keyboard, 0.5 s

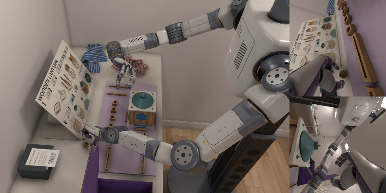R -31 751 774, -16 37 -91, 77 -53 -35, 42, tips 15 18 124, 23 75 125, 6 75 125, -10 40 66, -21 39 59. L -186 966 617, -58 79 -21, 42 7 -90, 22, tips 15 -21 124, 15 -72 125, 6 -43 75, -10 -40 66, -21 -39 60. Base. Camera 997, 6 72 69, 100 -8 0

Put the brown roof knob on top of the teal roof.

L> a1 f12 x10 thumb 0 -5 0 index 0 7 0
